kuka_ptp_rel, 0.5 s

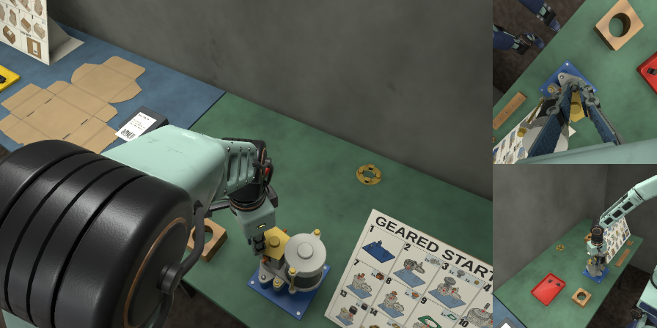R joints 18 19 32 125 -15 41 -126, 398 72 1022, -1 0 -100, 48 88 -1, 17. Torso joints 442. Base. Camera 163 -159 1719, 45 42 -79, 58 -81 -10

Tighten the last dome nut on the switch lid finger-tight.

PTP_REL {A1 1.39, A2 0.15, A3 1.58, A4 0.37, A5 -0.99, A6 -0.41, A7 -7.82}
GRIP(0.0)
